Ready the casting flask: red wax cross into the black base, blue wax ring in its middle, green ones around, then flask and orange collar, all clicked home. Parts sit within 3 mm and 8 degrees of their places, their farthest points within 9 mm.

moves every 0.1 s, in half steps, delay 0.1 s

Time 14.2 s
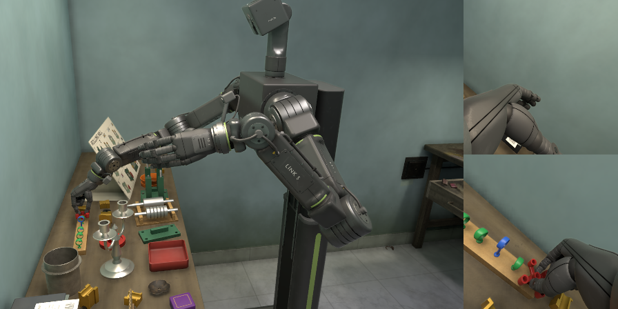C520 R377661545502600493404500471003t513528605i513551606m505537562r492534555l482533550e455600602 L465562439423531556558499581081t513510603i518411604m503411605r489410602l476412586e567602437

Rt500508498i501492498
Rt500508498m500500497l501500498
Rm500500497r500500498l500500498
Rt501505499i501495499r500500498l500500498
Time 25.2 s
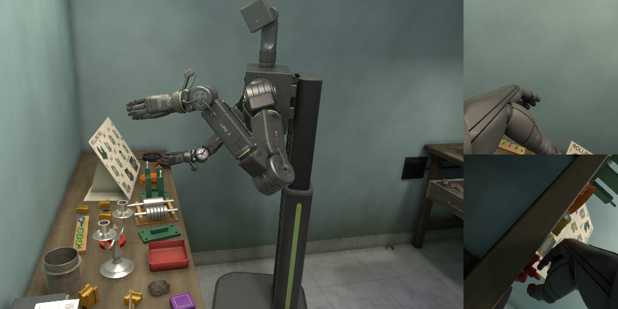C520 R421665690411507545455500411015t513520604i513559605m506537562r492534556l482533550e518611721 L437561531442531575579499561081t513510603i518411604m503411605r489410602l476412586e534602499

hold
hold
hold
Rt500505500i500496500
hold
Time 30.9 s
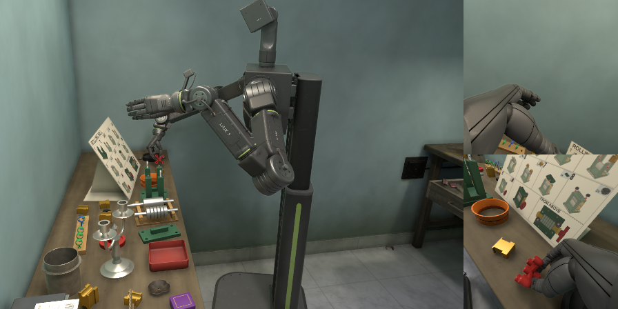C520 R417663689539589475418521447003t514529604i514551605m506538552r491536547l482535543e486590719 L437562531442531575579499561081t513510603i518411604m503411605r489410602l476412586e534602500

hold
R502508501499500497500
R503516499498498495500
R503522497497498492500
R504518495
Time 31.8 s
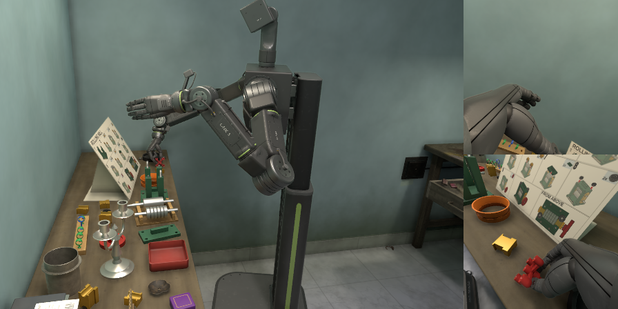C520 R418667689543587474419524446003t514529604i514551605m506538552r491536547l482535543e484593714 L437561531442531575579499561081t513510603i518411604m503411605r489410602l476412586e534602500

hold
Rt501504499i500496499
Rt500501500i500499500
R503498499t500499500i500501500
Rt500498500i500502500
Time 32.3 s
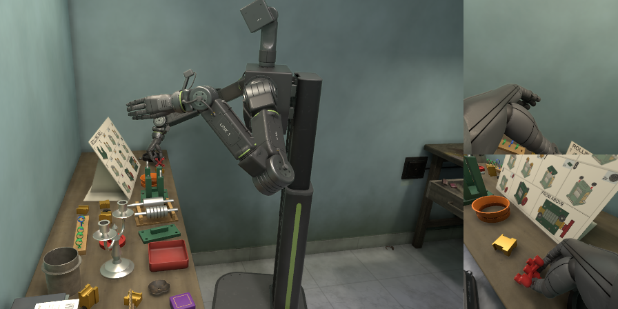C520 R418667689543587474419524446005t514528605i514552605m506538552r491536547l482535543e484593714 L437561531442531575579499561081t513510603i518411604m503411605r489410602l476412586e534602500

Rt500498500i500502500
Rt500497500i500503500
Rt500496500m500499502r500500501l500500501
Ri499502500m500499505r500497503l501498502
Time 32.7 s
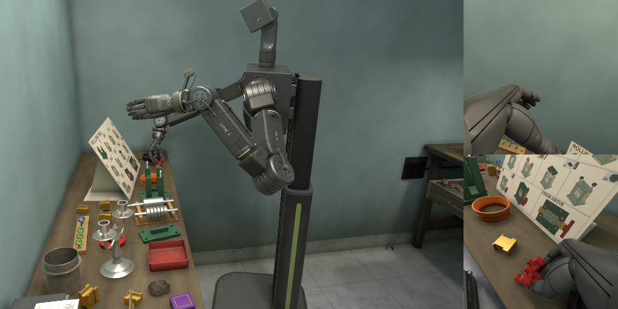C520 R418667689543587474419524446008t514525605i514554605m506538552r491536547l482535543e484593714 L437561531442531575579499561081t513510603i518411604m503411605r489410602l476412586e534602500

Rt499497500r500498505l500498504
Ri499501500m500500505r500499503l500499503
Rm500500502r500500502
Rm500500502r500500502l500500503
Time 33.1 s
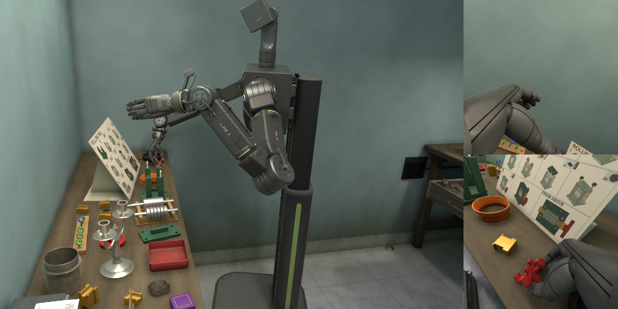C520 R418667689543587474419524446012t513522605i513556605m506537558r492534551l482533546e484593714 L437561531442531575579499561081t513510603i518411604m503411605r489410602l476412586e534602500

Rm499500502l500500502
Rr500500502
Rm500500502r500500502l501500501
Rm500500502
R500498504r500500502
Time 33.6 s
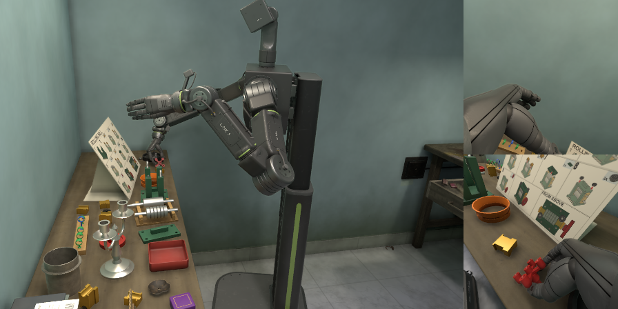C520 R418667689543587474419524446013t513521605i513557605m505537561r492534554l482533549e484593714 L437561531442531575579499561081t513510603i518411604m503411605r489410602l476412586e534602500

R495496511r500500501l500500501
R492488518
R489476526502500501500
R490466524510500506500
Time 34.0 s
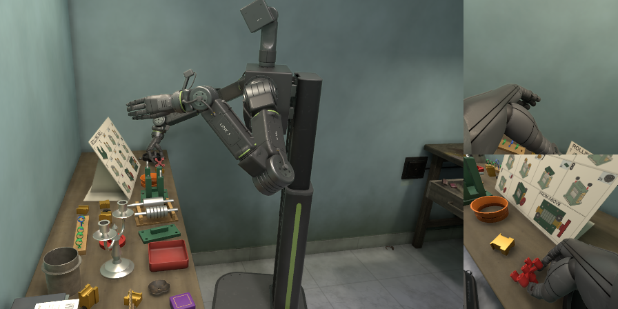C520 R416666691543587474419524446013t513521605i513557605m505537562r492534555l482533550e483593714 L437561531442531575579499561081t513510603i518411604m503411605r489410602l476412586e534602500

R496462516520502515500e520462545
R503462503529502523500
R508464497532504527500
R509468489533504529500
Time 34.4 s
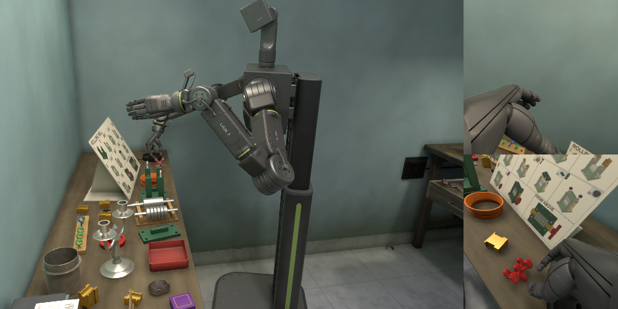C520 R415660694534593485416523450013t513521605i513557605m505537562r492534555l482533550e486587720 L437561531442531575579499561081t513510603i518411604m503411605r489410602l476412586e534602500

R511472483533502529500
R515478476533502529500
R516486472534502527500
R518492468534504527500
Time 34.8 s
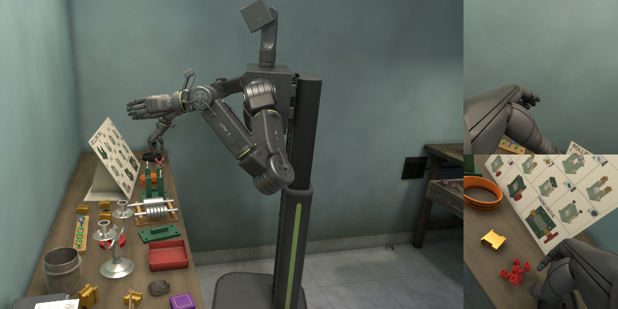C520 R416655691517598505412518456013t513521605i513557605m505537562r492534555l482533550e491580727 L437561531442531575579499561081t513510603i518411604m503411605r489410602l476412586e534602500

R516494468535504530500
R518496468535504530500
R516498468535504530500
R516500468535504530500
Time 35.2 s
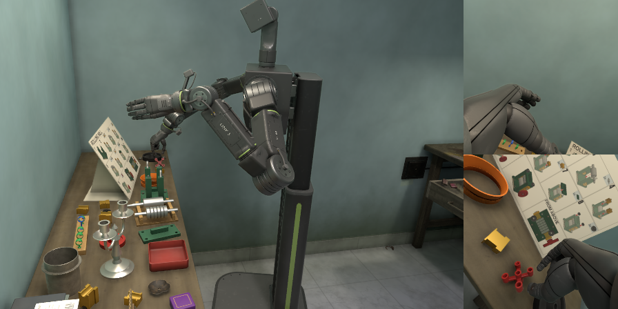C520 R419655686501596526409511461013t513521605i513557605m505537562r492534555l482533550e493580729 L437561531442531575579499561081t513510603i518411604m503411605r489410602l476412586e534602500

R515502469535502530500
R514508471535502530500
R513516473535502530500
R512522477532504527500
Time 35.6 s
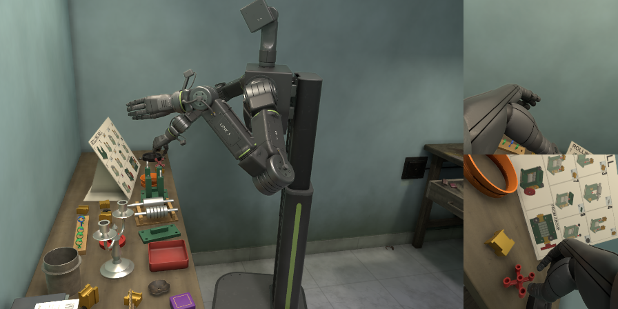C520 R421655681485587546407503464013t513521605i513557605m505537562r492534555l482533550e492586725 L437561531442531575579499561081t513510603i518411604m503411605r489410602l476412586e534602500

R509524480526502522500
R506520485518502514500
R506512492510500508500
hold
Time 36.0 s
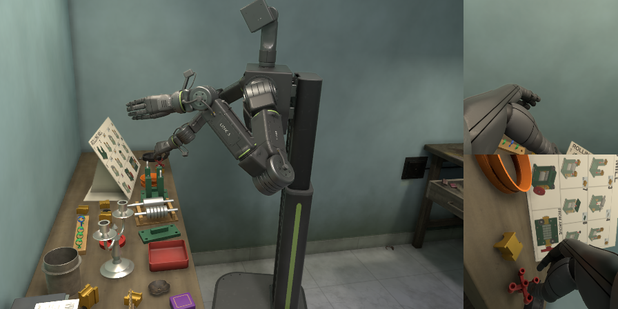C520 R422659678476577559406497466013t513521605i513557605m505537562r492534555l482533550e490594719 L437562531442531575579499561081t513510603i518411604m503411605r489410602l476412586e534602500

hold
hold
R500508504
R500518511500502500500
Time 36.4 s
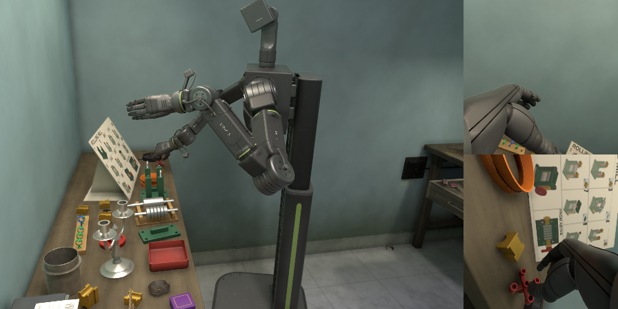C520 R422659678475576560406496465013t513521605i513557605m505537562r492534555l482533550e490594719 L437561531442531575579499561081t513510603i518411604m503411605r489410602l476412586e534602500

R496528520
R495530528499502502500e502502501
R495524528
R494514524
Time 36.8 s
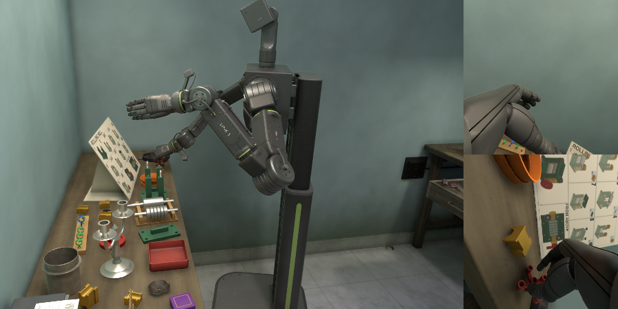C520 R421664681475576560406496466013t513521605i513557605m505537562r492534555l482533550e490595719 L437562531442531575579499561081t513510603i518411604m503411605r489410602l476412586e534602500

R498508514
hold
hold
hold
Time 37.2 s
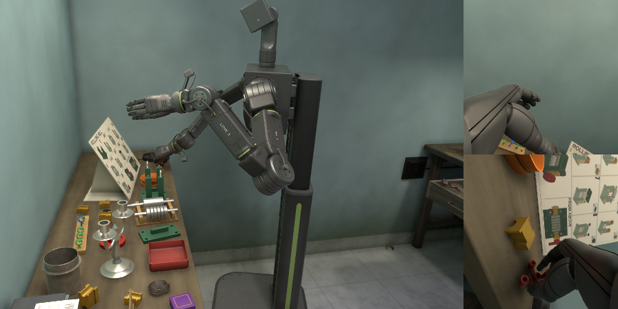C520 R420666684475576560406496467013t513521605i513557605m505537562r492534555l482533550e491595719 L437561531442531575579499561081t513510603i518411604m503411605r489410602l476412586e534602500

Rt500503500i500497500
Rt500505500i500495500
Rt500505500i500494500
Rt500505500i501494500
Rt500505500i501494500
Rt500505500i501494500
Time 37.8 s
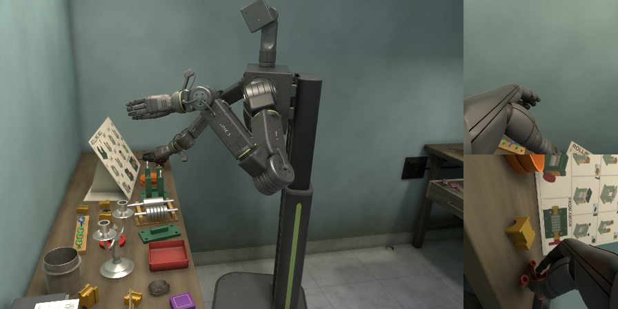C520 R420666684475576560406496467005t513527605i513551606m505537562r492534555l482533550e491595719 L437561531442531575579499561081t513510603i518411604m503411605r489410602l476412586e534602500

Rt500503499i500496499
Rt501506498i501493497m500500498r500500498l500500498
Rt501507497m500500497
Rt501510497i502492497r500500497l501500498
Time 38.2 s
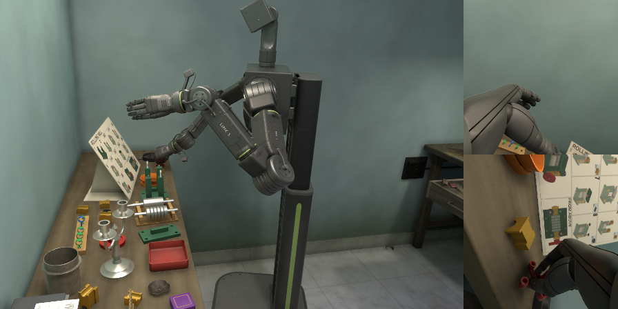C520 R420666684475576560406496467002t513528605i513548606m505537562r492534555l482533550e491595719 L437562531442531575579499561081t513510603i518411604m503411605r489410602l476412586e534602500

Ri501492498m500500497l501501498
Rr500500498
Rt501506499i501493499m500500497r500500498l500500498
Ri501493498r500501498
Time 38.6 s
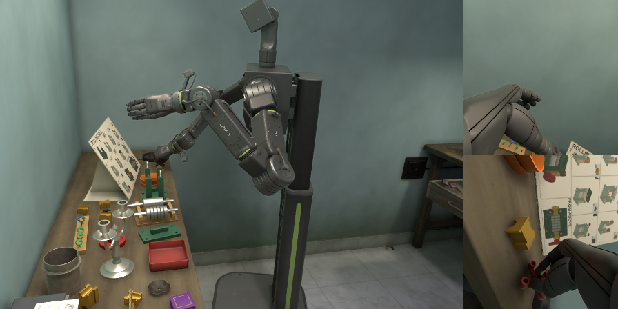C520 R420666684475576560406496467001t513529604i513549606m505537558r492534552l482534547e491595719 L437561531442531575579499561081t513510603i518411604m503411605r489410602l476412586e534602500

R502498501m500500499l500500499
R502490501
R502478501
R498458504498502499500
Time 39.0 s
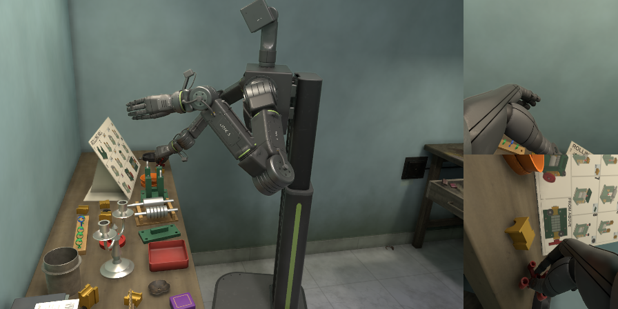C520 R420665684475576560406496467002t513528605i513548606m505537556r492534550l482534545e491594720 L437562531442531575579499561081t513510603i518411604m503411605r489410602l476412586e534602500

R497444507496504498500
R493444517488512497500
R488454523478522495500
R485468531470530494500
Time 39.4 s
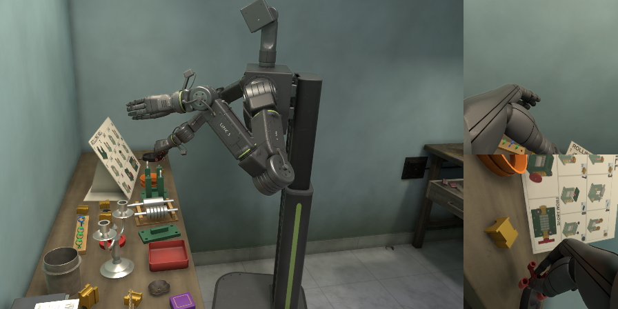C520 R419657685477578558405495469002t513528605i513548606m505537556r492534550l482534545e491591722 L437561531442531575579499561081t513510603i518411604m503411605r489410602l476412586e534602500

R482474532467532495500
R483478534467532495500
R483480534467532497500
R485482535468532499500
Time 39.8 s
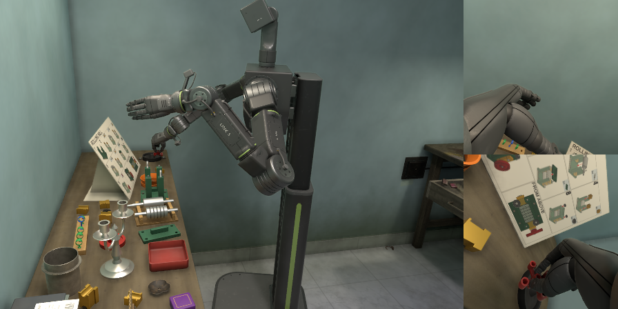C520 R416652690491590544401495491002t513528605i513548606m505537556r492535550l482534545e493587726 L437562531442531575579499561081t513510603i518411604m503411605r489410602l476412586e534602500

R485484537467532501500t501508498e507482514
R485484537466532503500
R485486537467532506500
R485486535467532506500i501493498
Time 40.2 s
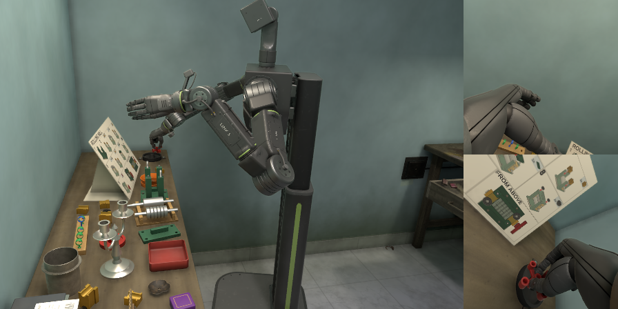C520 R414650695497596528401494509002t513528605i513548606m505537556r492534550l482534545e494585727 L437562531442531575579499561081t513510603i518411604m503411605r489410602l476412586e534602500

R485488537468532508500
R486488538468532508500
R486490538469532511500r500501499
R486490538469532513500i501492497m500500499
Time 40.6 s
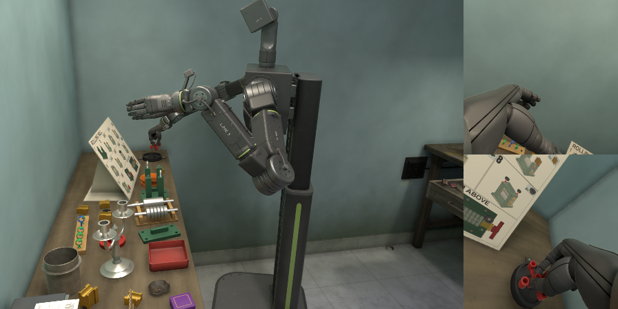C520 R411648701497600509405494530002t513528605i513548606m505537556r492535550l482534545e497584730 L437561531442531575579499561081t513510603i518411604m503411605r489410602l476412586e534602500

R486490538470532515500t501508497l500500499
R486492540472530514500
R482492542477528514500
R485504537485518509500t501509498
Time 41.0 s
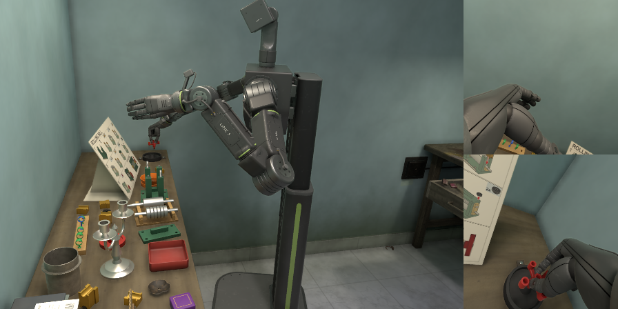C520 R408647708487599490414494551002t513528604i513548606m505537556r492535549l482534545e500584731 L437561531442531575579499561081t513510603i518411604m503411605r489410602l476412586e534602500

R490514524m500500499r500500499
R495512511l500501500
R500506504
Rt501509497i501491497
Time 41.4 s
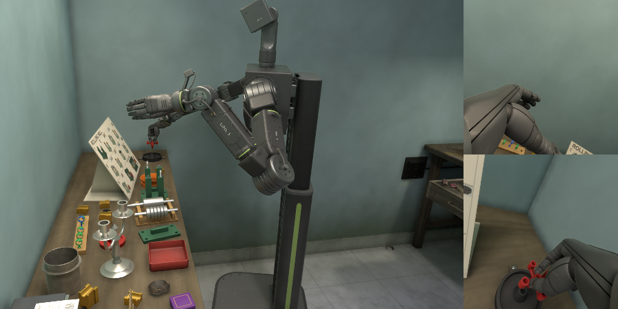C520 R405648712484598486417494556002t513529605i513548606m505537555r492535549l482534544e500585731 L437561531442531575579499561081t513510603i518411604m503411605r489410602l476412586e534602499

hold
hold
R502508501
R500518500
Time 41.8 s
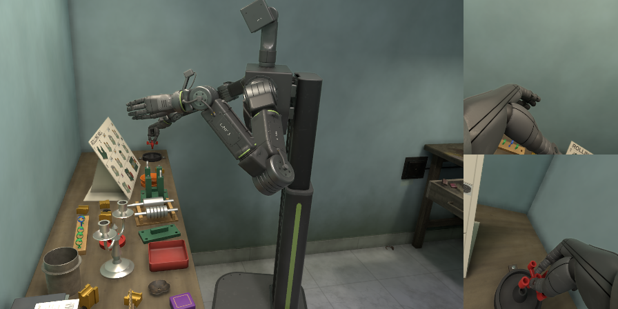C520 R405648712484598486417494556001t513529605i513548606m505537555r492535549l482535544e500585731 L437561531442531575579499561081t513510603i518411604m503411605r489410602l476412586e534602500

R500528500501498498500
R498532499
R500530500501498498500
R500526500
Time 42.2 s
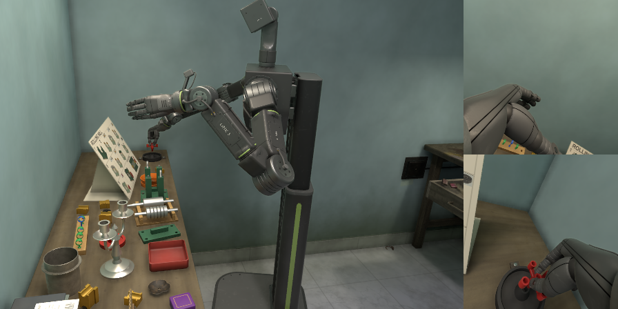C520 R405653712485598486417495555001t513529605i513548606m505537555r492535549l482535544e500587730 L437561531442531575579499561081t513510603i518411604m503411605r489410602l476412586e534602499

R502522501
R502520501
R502516501
R502514501
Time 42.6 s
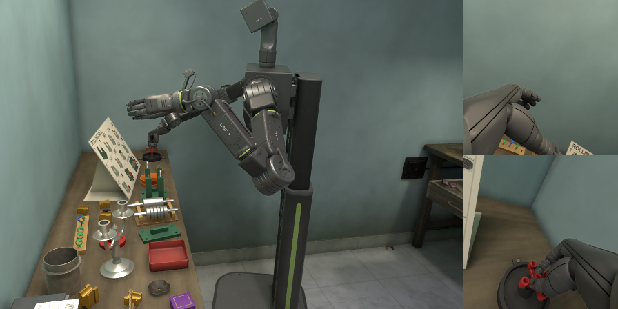C520 R405657712485598486417495555001t513529605i513548606m505537555r492535549l482535544e499589728 L437561531442531575579499561081t513510603i518411604m503411605r489410602l476412586e534602499

hold
R502504501
hold
R502500501
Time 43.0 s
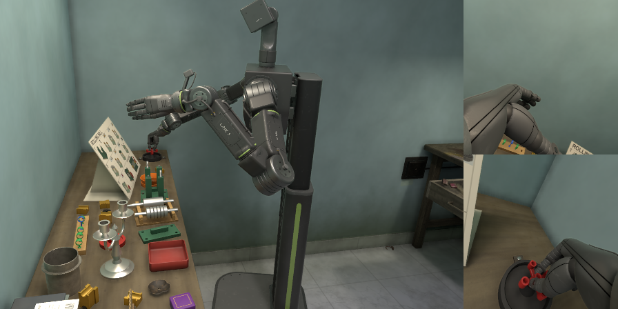C520 R405659712485598486417495555001t513529605i513548606m505537555r492535549l482535544e498590728 L437561531442531575579499561081t513510603i518411604m503411605r489410602l476412586e534602499

hold
Rt501507498i501493498l500500499
Rt500502499i500498499l500500499
R502498501t500499500i500501500l500500501
R504492502t500499500i500501500l500500501
R506488502t500498500i500502500
R506484502t500498500i500502500
